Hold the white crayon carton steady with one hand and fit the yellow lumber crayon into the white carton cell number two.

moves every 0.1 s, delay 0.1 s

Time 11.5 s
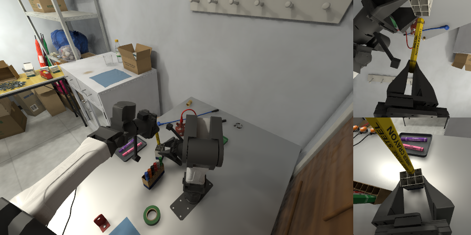C540 R485651370424563517520498598050 L484618373555539574419505558012

hold
hold
hold
L498504501499500501500
L498506501
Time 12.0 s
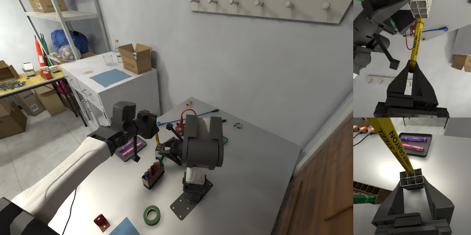C540 R485651370424563517520498598050 L484618373555540573419506558012

L499506501499500500500
L499508501498500500500
L499509501
L499509502499500501500
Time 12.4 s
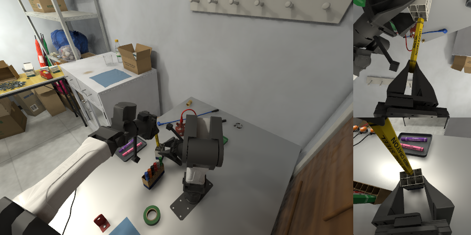C540 R485651370424563517520498598050 L484620373555542572419506558012

L498509503499500501500
L498510503
L499510502498500500500
L498510503
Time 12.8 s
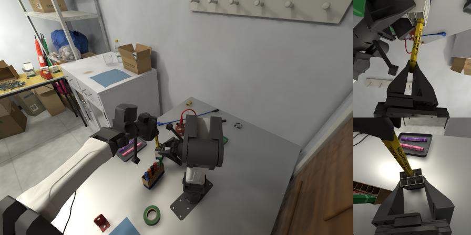C540 R485651370424563517520498598050 L484623373555543572419506558012

L500508502
hold
hold
L499512501
L499521501499500501500
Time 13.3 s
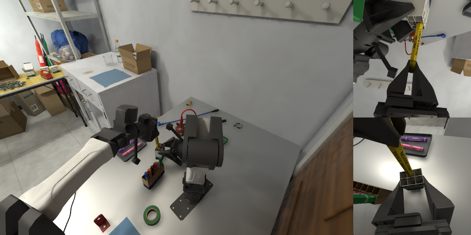C540 R485651370424563517520498598050 L484624373555544571419507558012

L498527501
L498523501
L499524500
L498523500
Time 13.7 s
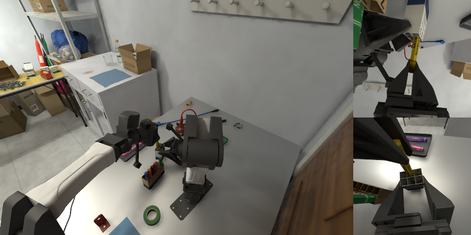C540 R485651370424563517520498598050 L484632373555545571419507558012

L497520501499499501500
L497516500
L496512500
L496511500
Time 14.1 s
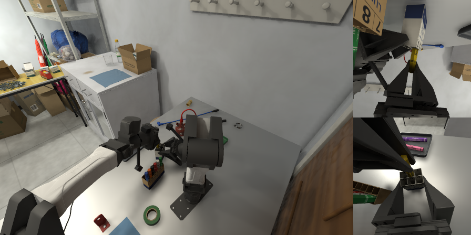C540 R485651370424563517520498598050 L485638374555544571419507558012

hold
hold
L498509500
L498512500
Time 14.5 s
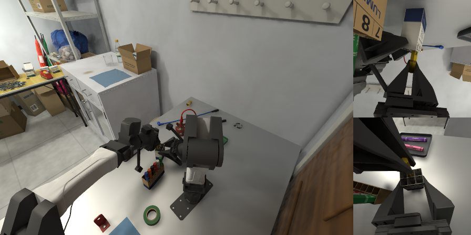C540 R485651370424563517520498598050 L484639374555544571419507558012

L497513500
L497513500
hold
L496514500
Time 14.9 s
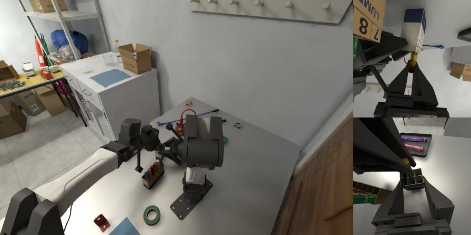C540 R485651370424563517520497598050 L484640374555543572419507558012

hold
hold
L498514499498499502514
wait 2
L497514499
L496511495
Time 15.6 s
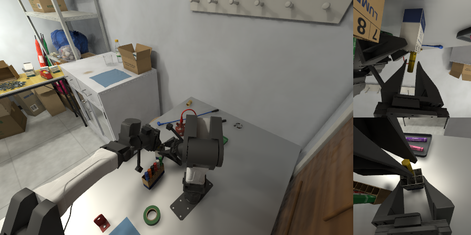C540 R485651370424563517520497598050 L484640374554543572418506558026

L492504488
R501504498499500499523 L489489484499500501500
L488471484
R500504498 L490457489
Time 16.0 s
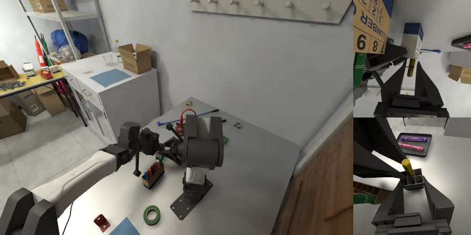C540 R485651370424563517520497598052 L482643370553547570418507557026

L492455492
R503498498 L494462493
R506489498 L496470494
R509478498 L497480495
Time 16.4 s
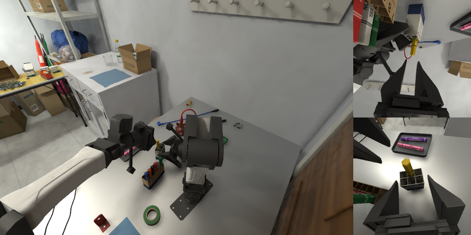C540 R485651370424563517520498598073 L479628367553545571418506557026

R514470499 L498488498
R516468499 L499492499
R517470498
R515474497
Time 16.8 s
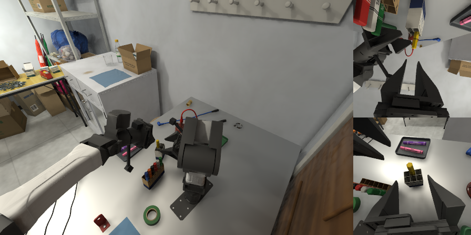C540 R490641369424563517520499598073 L478625365553546571418507557026

R514477497
R510484498
R505491499
hold
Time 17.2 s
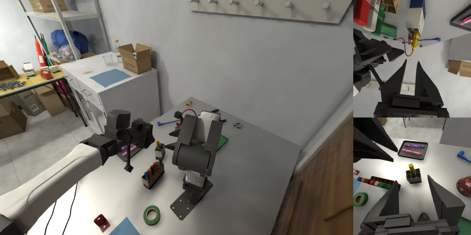C540 R495633368424563517520498598073 L478625365553546571418507557026

hold
hold
hold
hold
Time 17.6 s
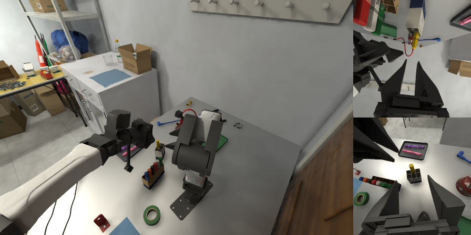C540 R495632368424563516520499598073 L478625365553546571418507557026

hold
hold
hold
hold
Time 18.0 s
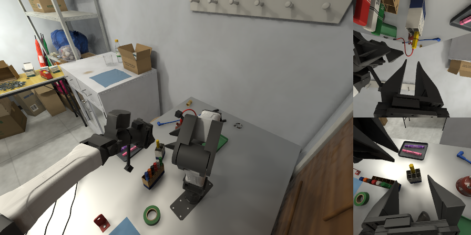C540 R495632368424563516520499598073 L478625365553546571418507557026

done
